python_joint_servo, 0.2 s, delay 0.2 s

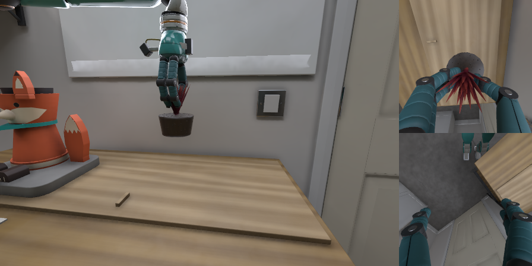R joints 127 58 -73 85 -58 111 152, 418 -135 407, 0 0 -100, 0 100 0, 126, tips 0 -75 146, 12 74 147, -12 74 147. L joints 83 90 -62 93 -78 97 53, 448 431 201, 0 0 -100, 88 48 0, 20, tips 0 20 145, 12 -17 146, -12 -17 146. Torso joints 479. Base. Head 46 13. Camera 173 67 226, 68 70 -22, 72 -70 0
right.servo_j([2.218, 1.007, -1.282, 1.475, -1.015, 1.930, 2.650])
right.gripper.move(0.126)
right.move_thumb(0.000, -0.075, 0.146)
right.move_index(0.012, 0.074, 0.147)
right.move_middle(-0.012, 0.074, 0.147)
left.servo_j([1.451, 1.566, -1.085, 1.618, -1.364, 1.686, 0.920])
left.gripper.move(0.020)
left.move_thumb(0.000, 0.020, 0.145)
left.move_index(0.012, -0.017, 0.146)
left.move_middle(-0.012, -0.017, 0.146)
torso.move(0.479)
base.move(0.000, 0.000, 0.000)
head.move(0.800, 0.226)

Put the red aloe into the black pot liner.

left.servo_j([1.442, 1.764, -1.063, 1.537, -1.312, 1.768, 1.203])
left.gripper.move(0.006)
left.move_thumb(0.000, 0.010, 0.142)
left.move_index(0.012, -0.009, 0.143)
left.move_middle(-0.012, -0.010, 0.143)
head.move(0.798, 0.226)
